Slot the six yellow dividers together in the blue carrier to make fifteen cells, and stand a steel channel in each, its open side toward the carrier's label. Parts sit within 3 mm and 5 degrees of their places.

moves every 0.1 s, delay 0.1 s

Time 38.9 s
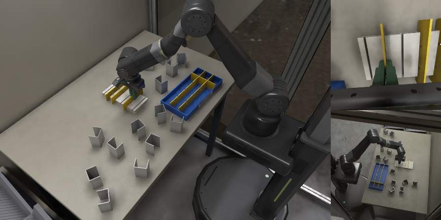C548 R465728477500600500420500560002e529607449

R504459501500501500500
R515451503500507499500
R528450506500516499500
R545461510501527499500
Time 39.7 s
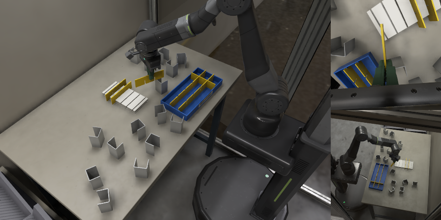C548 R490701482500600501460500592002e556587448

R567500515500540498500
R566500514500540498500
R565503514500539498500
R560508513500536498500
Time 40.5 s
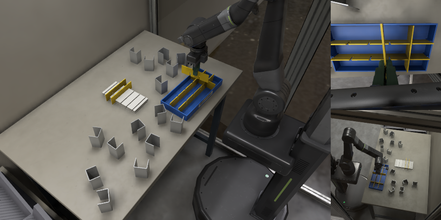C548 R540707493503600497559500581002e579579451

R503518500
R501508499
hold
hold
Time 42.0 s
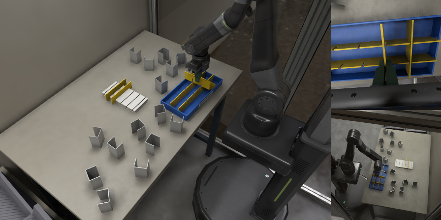C548 R542717493504600497563500577002e572581456

R500509500
R500506500501500501500
R499504500
R500504500501500502500
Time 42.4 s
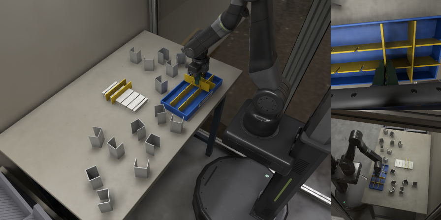C548 R542721494503600497563500577002e569583458

R501504499502500502500
R501505499502500502500
R501505499502500502500
R501506500
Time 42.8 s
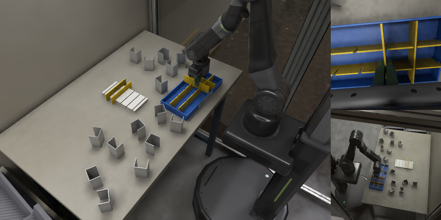C548 R542723493501600500563500577002e568583458

R501506499
R501508499
R501509500
R501509500
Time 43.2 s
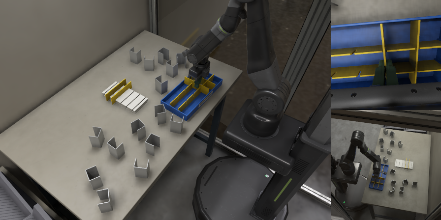C548 R542727493500600501563500577002e566584459

R500507500
R500505499
R501503499500500500518
hold
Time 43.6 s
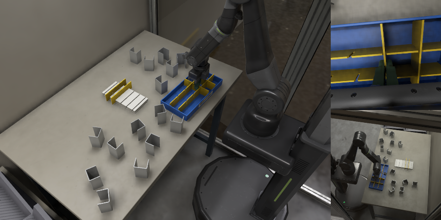C548 R542729493500600501563499577002e563586461

hold
hold
R500498500
R500493500
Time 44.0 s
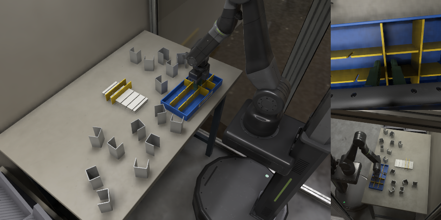C548 R542730493500600500563500577020e562586461

R500486500
R499473499500499500500
R494463499500497500500
R478459498500488500500
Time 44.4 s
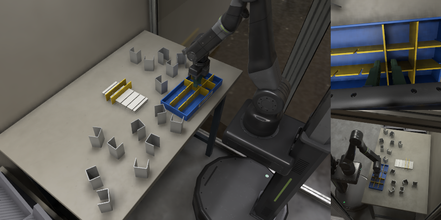C548 R541721493500600501563500578020e568583458

R459463497500479500500
R444476496500472500500
R437489495500468500500
R434497495499466500500
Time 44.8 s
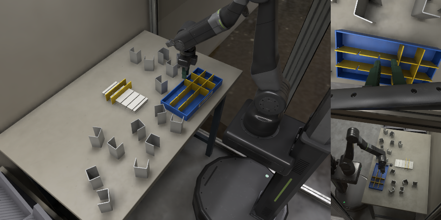C548 R523708492500600501534499594020e572581451

R434499495499466500500
R435500496500466500500
R435500495500466501500
R435500495500466501500
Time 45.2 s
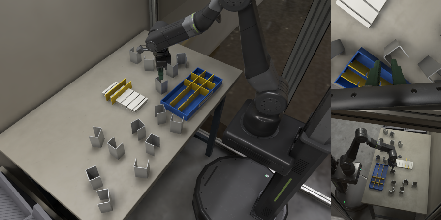C548 R494708490501600500484500599020e556588453

R435500495500466501500
R435501496500466501500
R438504496500467501500
R448511496500473500500
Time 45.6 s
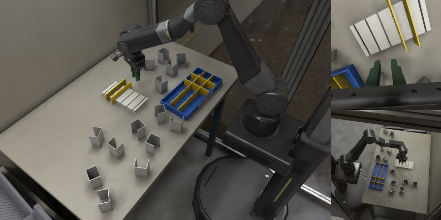C548 R466708489500600500438500578020e539599453

R461516497500479500500
R478516499500488501500
R493513500
R501507500
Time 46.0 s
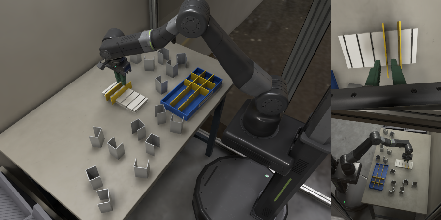C548 R451715488501600500420500559020e526611454

hold
hold
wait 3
R502499501
hold
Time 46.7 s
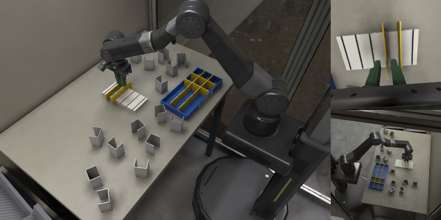C548 R451716488500600500420500560020e525612454

hold
hold
R501513499
R500526499
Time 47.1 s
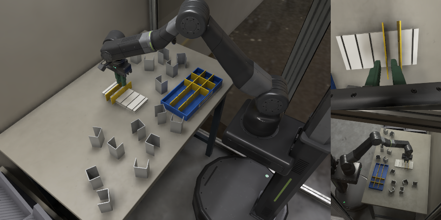C548 R451716488500600500420500560020e525612454

R500530499
R500523500
R501514500
R501506500500499500480
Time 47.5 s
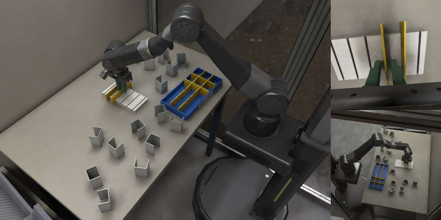C548 R451728488500600500420500560020e521617455

hold
hold
hold
R501498500
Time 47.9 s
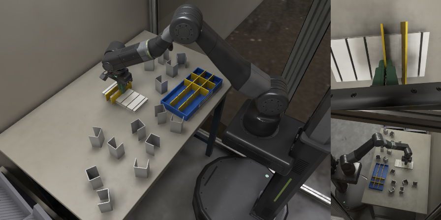C548 R451729488500600500419500559002e520618455

R501492500
R501484500
R501470500
R504458500500502500500
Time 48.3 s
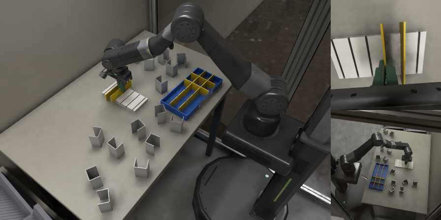C548 R451725488500600500419500559002e521616454

R517450499500509500500
R532449499500517500500
R550462498500527500500
R563479497500535499500
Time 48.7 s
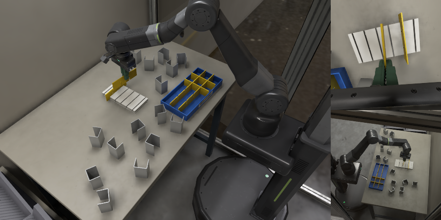C548 R460704487500600501431499573002e532604452

R569492496500539498500
R570497496500539498500
R570500496500539498500
R570500496500540498500
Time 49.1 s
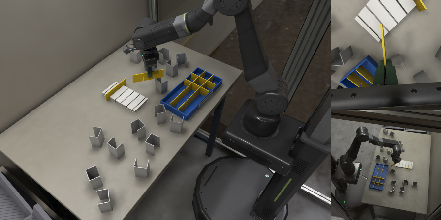C548 R489701485501600500481500598002e552589450

R570501496500540498500
R569502496500538498500
R564507496500535498500
R555513496499531499500
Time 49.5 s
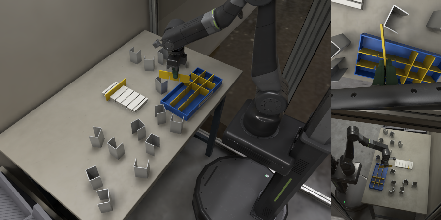C548 R518702483503600499538500593002e570581447

R539524497499523499500
R524530499500514499500
R511527499500506499500
R504519500
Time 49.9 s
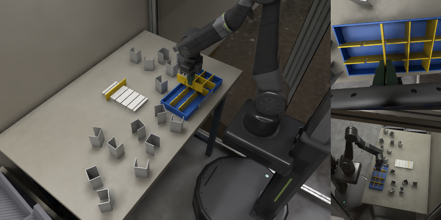C548 R533712482504600497563500578002e574580448

R501509500
hold
hold
hold
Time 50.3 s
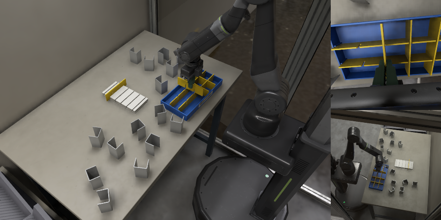C548 R533716482504600497563500577002e570581450

hold
hold
R500500500
R499500499
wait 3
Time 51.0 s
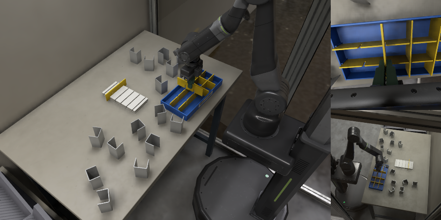C548 R533716482504600497563500577002e570581450

R501505500
R501509500
R501510500
R501509500
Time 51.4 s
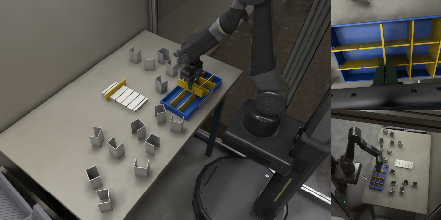C548 R533719482504600497563500577002e568582451

R500506500
R500504500501500500500
R500504500502500501500
R501504500502500502500
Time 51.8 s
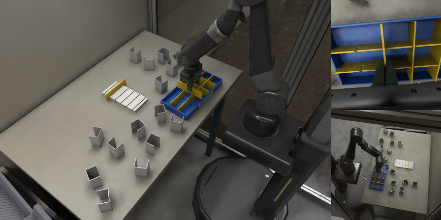C548 R532721482504600498563499577002e565583452

R501504499502500503500
R501505499
R501506499501500501500
R501506500
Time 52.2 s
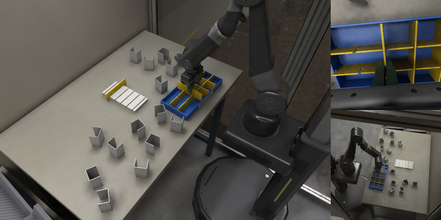C548 R533724482501600500563499577002e564583452

R501508500
R501509500
R501509500
R501507500
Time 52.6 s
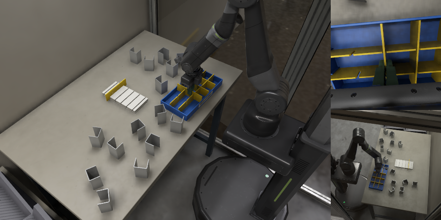C548 R533727482501600500563499577002e561585453

R501505499
R500503499500500500518
hold
hold
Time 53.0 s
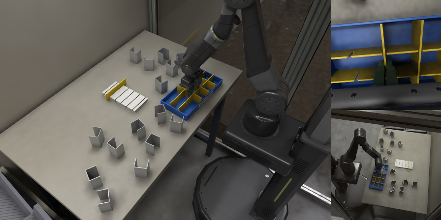C548 R533729482501600500563499577002e559586454

hold
R501499500
R501493500
R501486500
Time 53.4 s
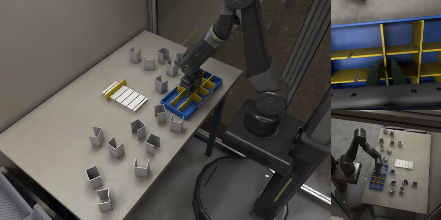C548 R533729482501600500563499577020e559587454

R499474500
R495464500500497500500
R479460502500488500500
R460463505500479500500
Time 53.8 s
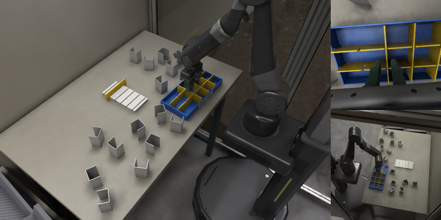C548 R531717482500600500560499580020e568582450

R445475507500472500500
R439488508499468500500
R436496508499466500500
R435499508500466501500
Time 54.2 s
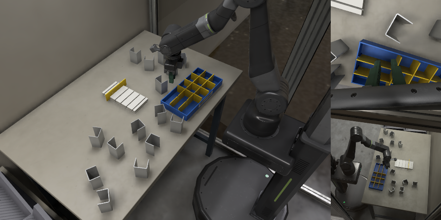C548 R507708485501600500522500598020e564583449

R435500507500466501500
R436500507500465501500
R436500508500465501500
R436500507500466501500
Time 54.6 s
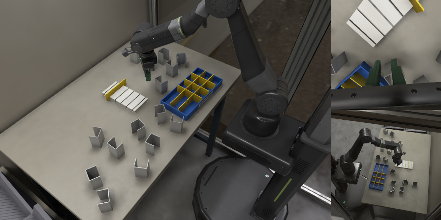C548 R479708489500600500471500596020e547593452

R437502507500467501500
R439504507500468501500
R449510507500472501500
R462516505500479501500
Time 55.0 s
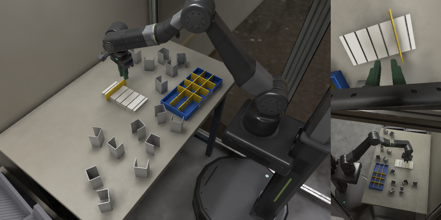C548 R452709492500600500430501571020e529608455

R480516503500488501500
R493513501
R500507500
hold
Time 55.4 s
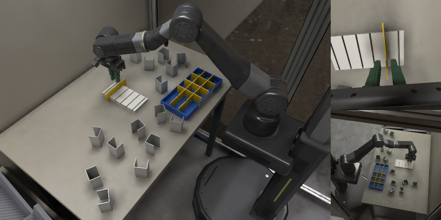C548 R444716493500600500419500559020e521618457

hold
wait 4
R502498501
hold
hold
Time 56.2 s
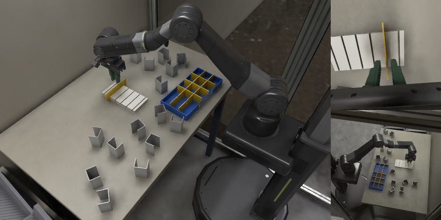C548 R444716493500600500420500560020e521618457

hold
R500514499
R500527498
R500530498
R501523500
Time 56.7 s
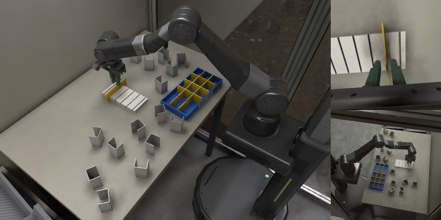C548 R444722493500600500420500560020e519621457

R502514500
R501505500500500500480
R501500500
hold
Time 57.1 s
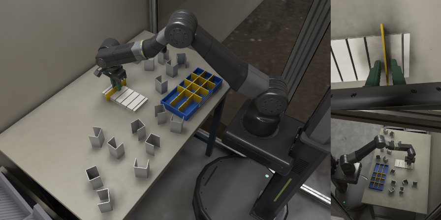C548 R444729493500600500420500560020e517624458

hold
hold
hold
R501498500
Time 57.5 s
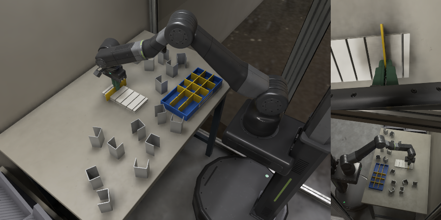C548 R444729493500600500420500560002e517624458

R501493500
R501485500
R501470500
R504458499500499500500
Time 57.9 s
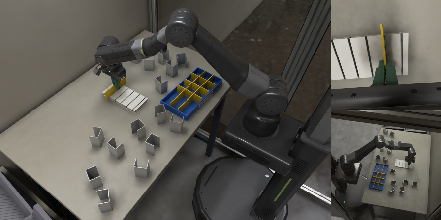C548 R444725493500600500420501560002e517623458

R516449496501492500500
R530449493501484500500
R547462489501475500500
R560479485501467499500
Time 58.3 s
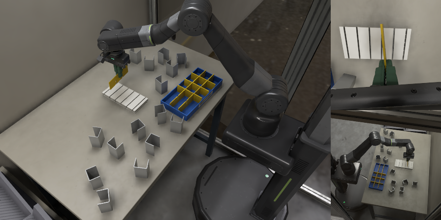C548 R452704491499600501411499546002e527610455

R566491483501464499500
R567497484501463499500
R568500484501463499500
R568500483501463499500
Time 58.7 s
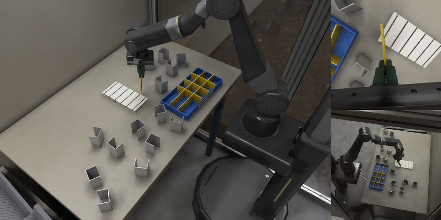C548 R480701483499600502400500494002e547592449

R567500483501463500500
R565501484501464500500
R560506485501467500500
R552514486500471500500
